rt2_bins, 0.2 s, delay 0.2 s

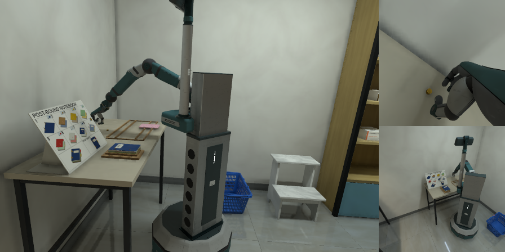R 600 438 50, 0 -1 -100, 78 62 0, 16, tips 17 25 107, 17 69 108, 6 44 74. Base. Camera -1015 937 477, 74 -63 -25, -64 -77 6

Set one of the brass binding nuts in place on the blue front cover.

0 129 127 128 128 128 128 214 128 128 128 128 128 128 128 128 128 128 128 128
